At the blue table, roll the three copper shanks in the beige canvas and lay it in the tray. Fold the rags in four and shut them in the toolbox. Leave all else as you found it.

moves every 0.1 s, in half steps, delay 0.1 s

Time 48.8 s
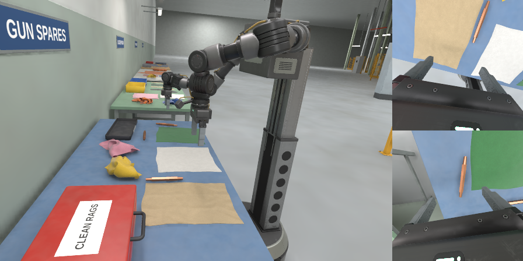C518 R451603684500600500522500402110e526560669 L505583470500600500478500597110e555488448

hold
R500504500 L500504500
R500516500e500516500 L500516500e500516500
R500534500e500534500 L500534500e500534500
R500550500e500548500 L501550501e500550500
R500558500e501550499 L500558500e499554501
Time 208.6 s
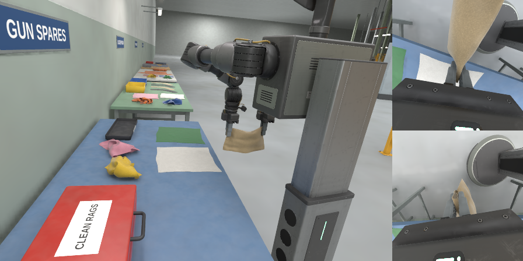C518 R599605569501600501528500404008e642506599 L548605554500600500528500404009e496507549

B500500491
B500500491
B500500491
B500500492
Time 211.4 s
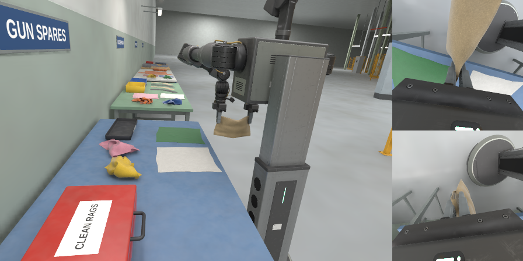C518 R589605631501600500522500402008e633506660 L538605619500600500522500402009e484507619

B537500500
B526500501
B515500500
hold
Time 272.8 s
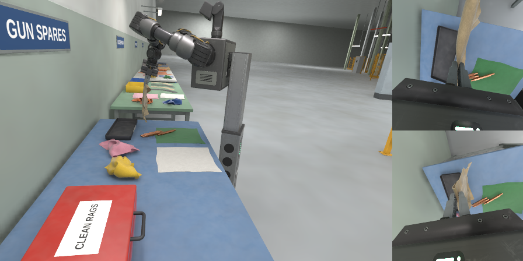C518 R410557699478596485596525516008e470477750 L415564664474596508596525516005e421472605

hold
hold
hold
hold
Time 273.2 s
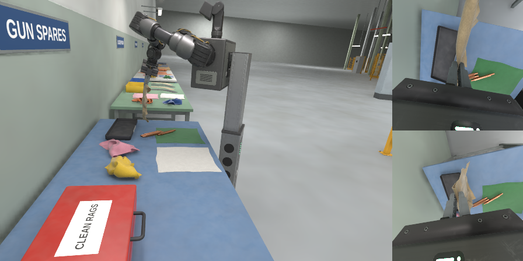C518 R410557699478596485596525516008e470477750 L415564664474596508596525516005e421472605

hold
hold
hold
hold
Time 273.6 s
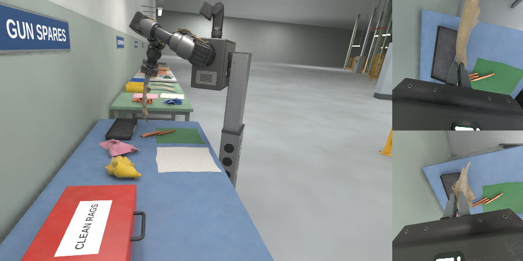C518 R410557699478596485596525516008e470477750 L415564664474596508596525516005e421472605

hold
hold
hold
hold
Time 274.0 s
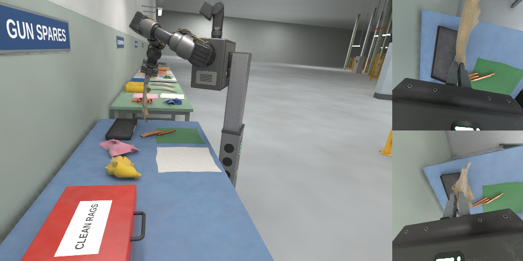C518 R410557699478596485596525516008e470477750 L415564664474596508596525516005e421472605

hold
hold
hold
hold
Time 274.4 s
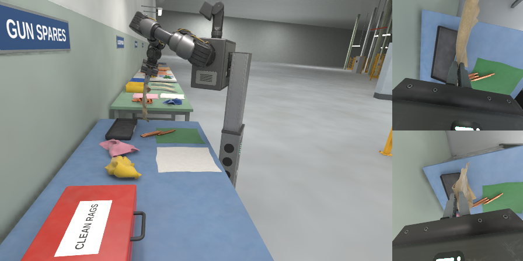C518 R410557699478596485596525516008e470477750 L415564664474596508596525516005e421472605

hold
hold
hold
hold
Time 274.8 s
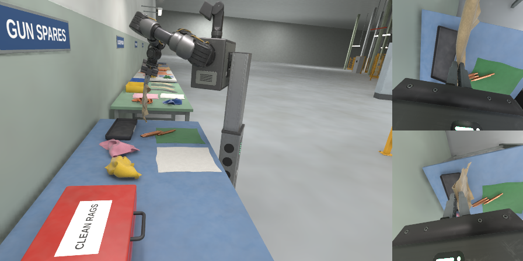C518 R410557699478596485596525516008e470477750 L415564664474596508596525516005e421472605

hold
hold
hold
hold
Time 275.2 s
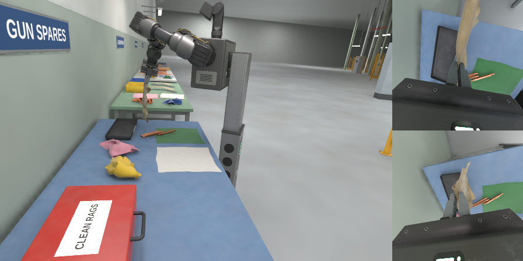C518 R410557699478596485596525516008e470477750 L415564664474596508596525516005e421472605

hold
R483506498 L483508498
R464516494499500501500e481506479 L466516495
R449528490 L450528494501500501500
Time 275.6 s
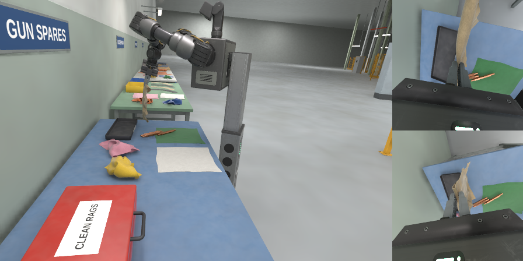C518 R409557699477596485596525516008e468477748 L414564664474596508596525516005e420474604

R446534490499500501500 L447534491500500503500e490520493
R456540491499500504500 L459540494
R473542496 L473540496499500504500
R496544502 L496542502500500503500
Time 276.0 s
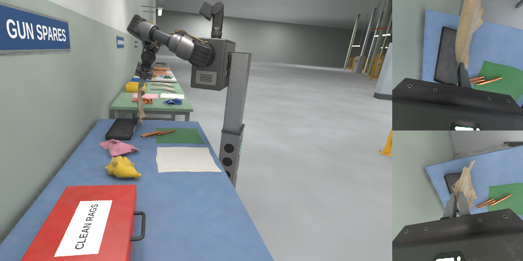C518 R399565697476596484595527516008e464483744 L404572663472596508595526516005e418479603

R513544504500500497500 L513544504501500499500
R528548505 L530548506501500496500
R537548505500500494500 L538548506501500493500
R541548506500500494500 L544548506501500493500
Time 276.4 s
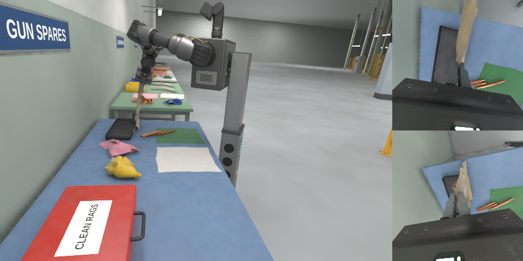C518 R402573698477596484596525515008e464488746 L407580664474596508596525516005e417486606

R544544506501500493500 L544544506501500493500
R544540506501500493500 L545542507
R547542506501500493500 L545540507500500494500e503528517
R545542507501500493500 L545542507501500493500e505528518
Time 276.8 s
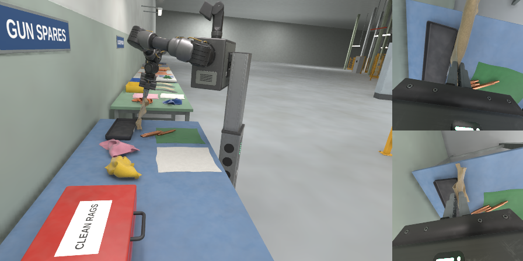C518 R411583699482597484597520516008e465493749 L417590665478597509597520516005e417492609

R547540509501500493500 L545540507501500493500e503530514
R547538509501500493500 L548540507501500493500e505530515
R548538507 L550538509501500493500
R548540507501500493500e509516514 L548538507501500493500
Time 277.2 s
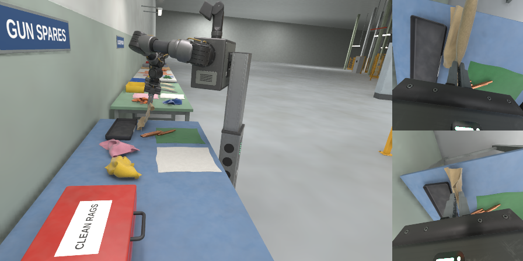C518 R420591701486598485597516516008e467497752 L426598667483598510597515516005e418498612

R548540507501500493500 L548538507503500494500
R547538506501500493500 L548538507501500493500
R550540506501500493500 L547540506
R548538507 L545538507500500494500
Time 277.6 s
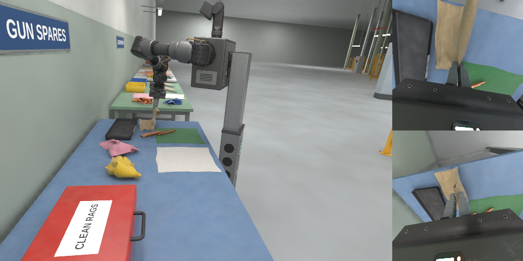C518 R428598702490598486598512516008e469501755 L434604668487599511598511517005e420505616

R547538509500500494500 L548538507501502493500
R548538507500500494500 L547536509
R545538507503500494500 L548538507501500496500
R547538506503500494500 L548538507501500496500
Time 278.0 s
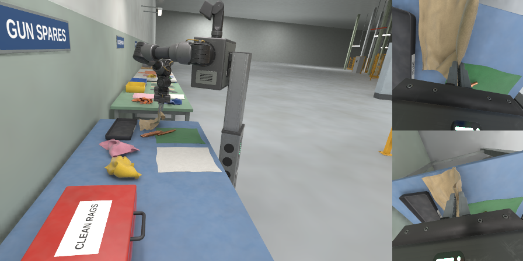C518 R439606703494599486598508516008e472507757 L445613670491599511598508516005e422512619

R548538507501500496500 L545536507503500494500
R550538506500500494500 L545536507501500493500
R548536507500500494500e512522511 L547536509e516550510
R548536507500500494500e511520508 L545534507500500494500e516554507
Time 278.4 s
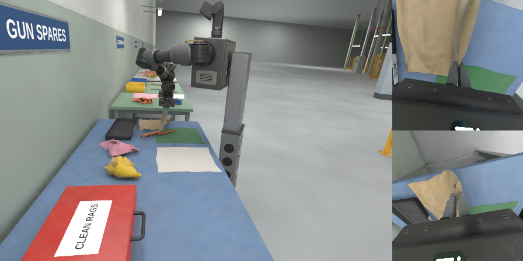C518 R447613705497599487599505516008e474512760 L452619671494599512599504516005e425520622

R550536509501500496500 L547534506501500496500
R548536507501500496500 L543530508501500496500e517546505
R550536509501500493500 L544530506501500496500e518554501
R548536507 L541526506501500496500
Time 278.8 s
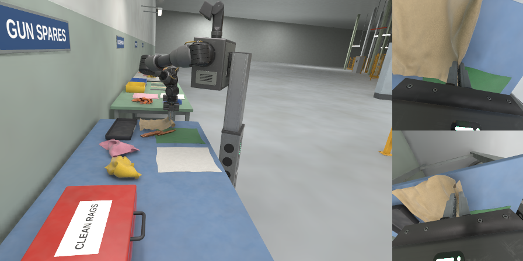C518 R458621706501599488599501516008e477517761 L462627673497599512599501516005e429531623

R548534507 L538524506
R548534507 L537522505e523534511
R550534509 L538520506e524542507
R551532507 L536516506e524538507
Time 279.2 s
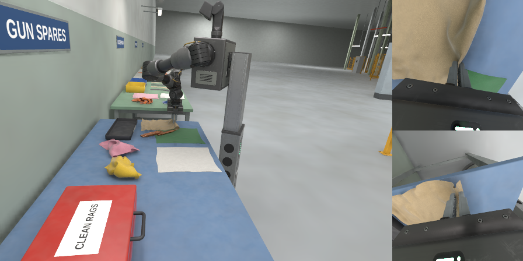C518 R466627708502599488599500516008e481523764 L469631674498599513599500516005e433538624

R548530507 L531512505
R541524506 L524506504
R530516504e524522512 L517504502
R516508501
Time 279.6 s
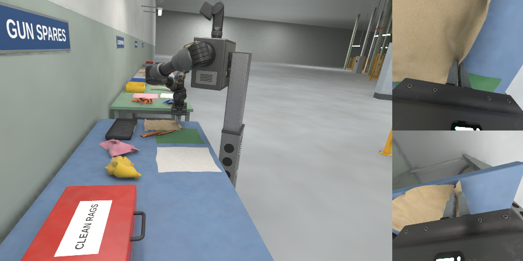C518 R475633709502599488599500516008e486527767 L475633675498599513599500516005e436541626

L503500500
R500500500
hold
hold
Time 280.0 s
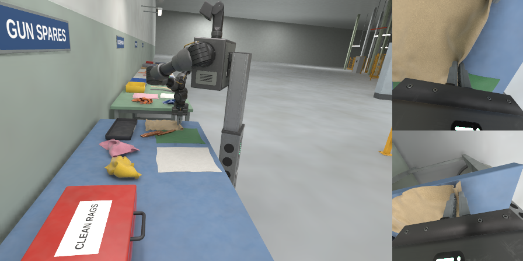C518 R476633709502599488599500516008e487528767 L475633675498599513599500516005e436542626

hold
R500500500500500500497 L499492499
R500500500500500500508 L496482499500500500496
R499498499 L496474499500500500497
R501496499500500500514 L496472499500500500517
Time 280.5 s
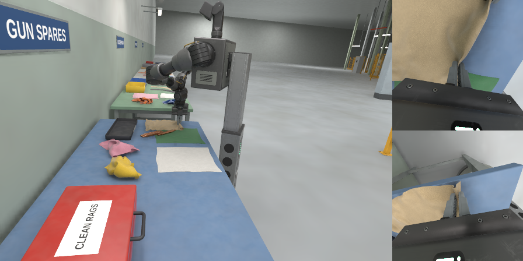C518 R476633709502599488599500516009e487528767 L474630675498599513599500516004e435540626

R503490500 L500476500
R507486501500500500503 L503480500500500500510
R507480501 L504482501
R507476501 L506482500500500500503
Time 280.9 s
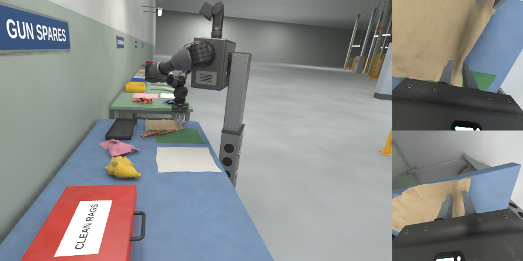C518 R477631709502599487599500516024e488527768 L475626675498599513599500516024e435537626

R504472501 L506482500
R506470500500500500505 L507480501
R504466498 L506478503
R503464500 L504478501500500500503
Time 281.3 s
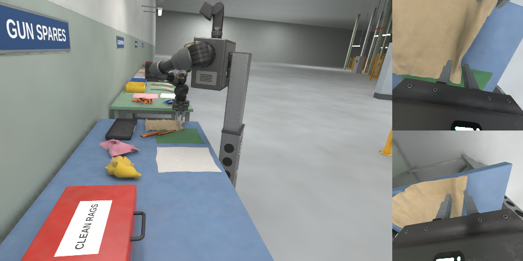C518 R478626710502599487599500516029e488523769 L476622675498599513599499516027e435535627

R500470500 L503482500
R500478500 L501486499
L501490499
hold
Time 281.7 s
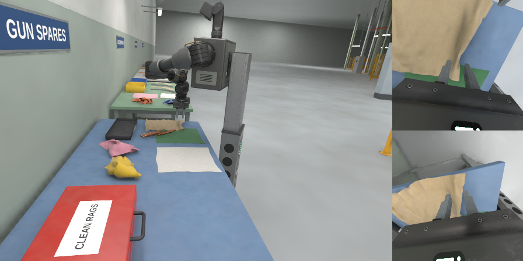C518 R478620710502599487599500516029e488520770 L476619675498599513599500516030e434533628

hold
R500498500
hold
R500498494501502501500 L497498492497502500500
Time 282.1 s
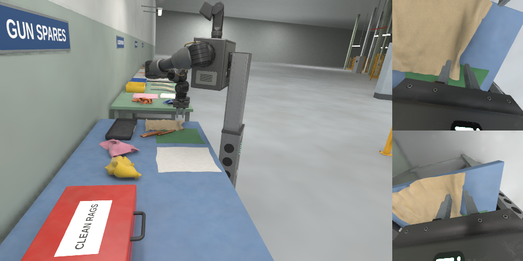C518 R478620710502599487599500516029e488519770 L476619675498599513599500516030e434533628

R497498486503506500500 L488496475497506500500e484480490
R495496473504510501503 L478492451496512502505e470472477
R493494461506514500500 L467488430494518500500e458472460
R492496451507518501505 L463486417493520499507e454466453
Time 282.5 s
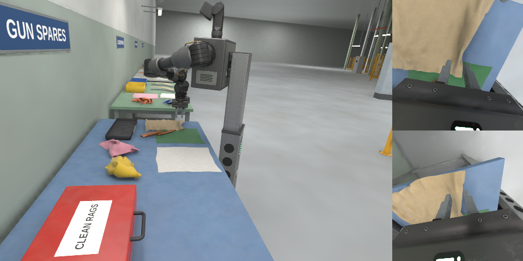C518 R477619707501599489599500511032e483520766 L474618669498599511599500511035e429529624

R490496446508518500500 L460486415493522499500e454452453
R489498445507518501500 L461488416492522500503e457454453
R490498444506518500500 L463490417492522500500
R490498444506518500503 L463492417492522500503
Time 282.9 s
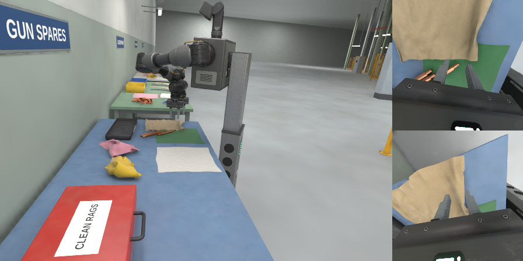C518 R475619696500600494600500499034e470522753 L466615653500600506600500496040e421522614

R487498441507518498500 L460492415492522500500
R486498439508518500500 L460494415493522502503
R484500435506520500500e447500408 L458496413494522500500
R486502434504522501500 L461498416494524500500
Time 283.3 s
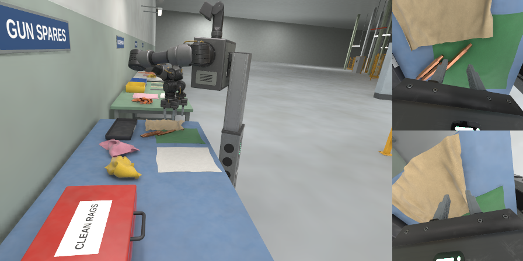C518 R473619683500600499599500485037e458522736 L457614634500600501598500479046e414519600

R484504432503524500500 L460500417497526500500
R484506430500524500503 L461500419499528501505e475486413
R480508425500524500500 L459500419500530500500
R479512424500524500500 L459502419500530500503
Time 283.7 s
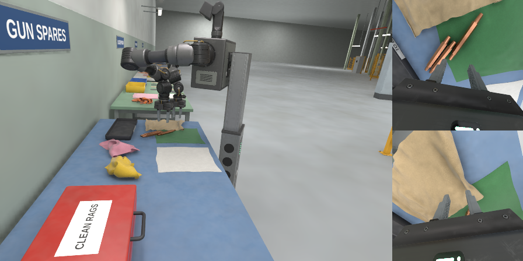C518 R469620669500600500595500469037e452524721 L449614618500600500592500461051e409517583

R477516420500524500500 L460504417500530500500
R476518418500524500500 L460504417500528500500
R475520416500524500500e490518421 L460504417499530499500
R474520414499524501500e494520422 L457506417500530500505
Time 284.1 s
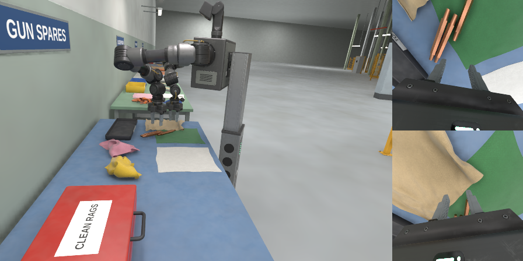C518 R465623656500600501590500456040e449528706 L442614604500600500584500446054e408516561

R474522411499524501500e497518419 L459508419500530500500
R476520421499522501500 L462506427500526500500
R480516440500516500500 L470504444500520500500
R488512463500510500500 L484504465499512501500
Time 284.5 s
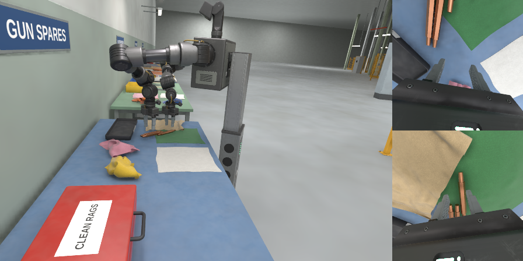C518 R460627638500600500581500441040e449532692 L434616588500600500572500430059e411514541

R495506485 L494502486499506501500
R499500499499502501500
hold
hold
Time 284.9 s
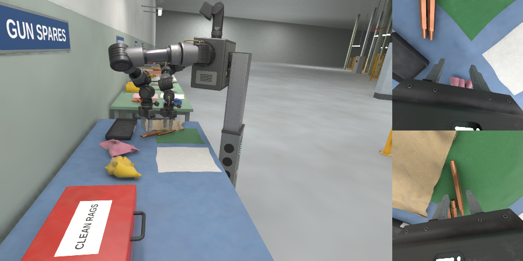C518 R459628636500600500580501440040e449532690 L433616586500600500570500428059e412514539

R498504496500502500500
R496508493500504500496
R497514492500508500500
R497518494499508499500
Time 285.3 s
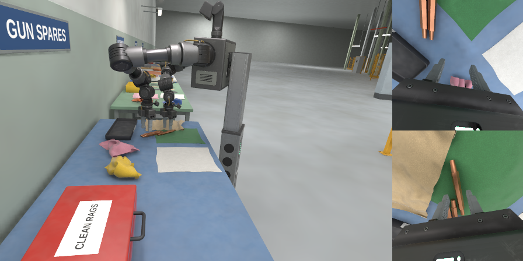C518 R458629635499600500579501438038e450534689 L433616586500600499570500428059e412514539

R498522496499506499500
R499522499500504500500
R501522499
R501522499
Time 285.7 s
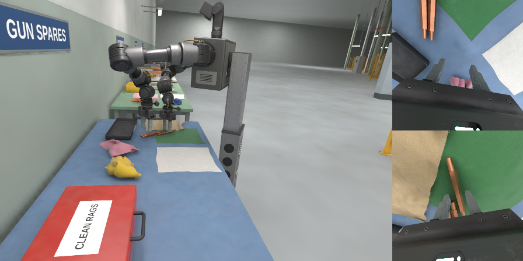C518 R458633635500600500576500435036e451537688 L433616586500600499570500428059e412514539

R500518500
R500512500
R500506500
hold
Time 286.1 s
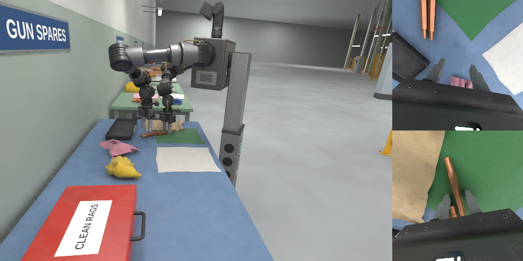C518 R458636635500600500576500435036e452539688 L433616586500600499570500428059e412514539

hold
hold
R501500501500500500494
hold
hold
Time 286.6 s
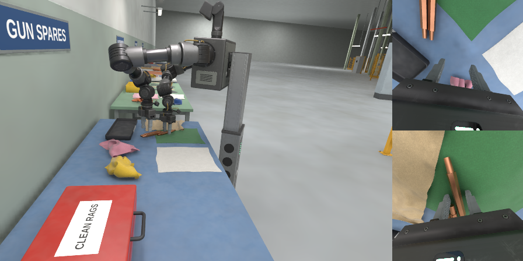C518 R458636635500600500576500435035e452539688 L433616586500600499570500428059e412514539

hold
R500500500500500500495
hold
hold
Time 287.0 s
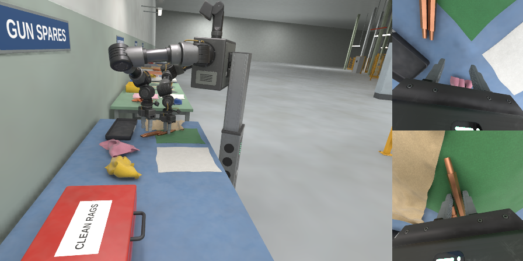C518 R458636635500600500576500435025e452539688 L433616586500600499570500428059e412514539

hold
R500500500500500500495
hold
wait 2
R500498500500500500494
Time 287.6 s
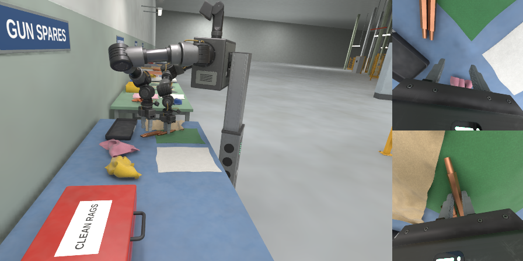C518 R458636635500600500576500435018e452539688 L433616586500600499570500428059e412514539

hold
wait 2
R500500500500500500491
hold
hold
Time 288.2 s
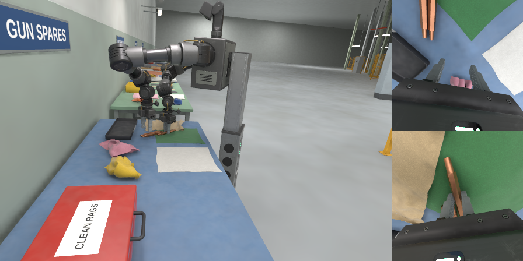C518 R458636635500600500576500435018e452539688 L433616586500600499570500428059e412514539

hold
R501480501
R502462504500498500500
R499454513500494500500
R496462521500486500500
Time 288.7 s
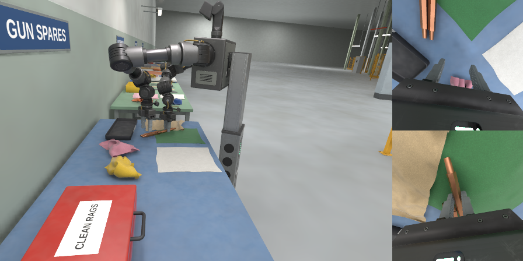C518 R458630636500600500578500437018e450535690 L433616586500600499570500428059e412514539

R489474534500476500500
R484484546500468500500e491468538
R480492558500462500500
R476494566500462500500
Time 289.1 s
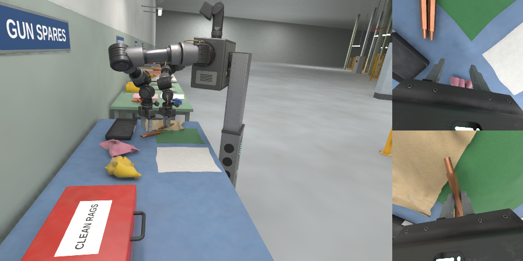C518 R455627644500600500588500452018e449530697 L433616586500600499570500428059e412514539

R472496573500462500500
R471496577500462500500
R472498576500462500500
R473498574500462500500
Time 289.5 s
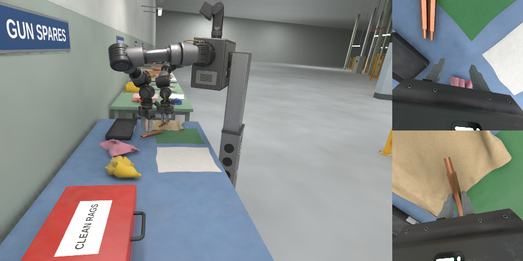C518 R450627658500600500597500477018e449525710 L433616586500600499570500428059e412514539

R475502570500462500500e507476551
R476508568500462500500
R477516567500462500500
R479520566500464500500
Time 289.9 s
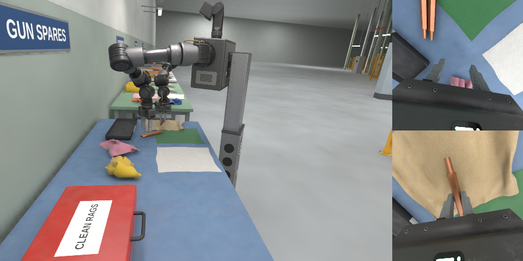C518 R445629672500600500600500502018e451522720 L433616586500600499570500428059e412514539

R483518553501472501500
R487514537501480501500
R493508519e507508515
R499502507500496500500
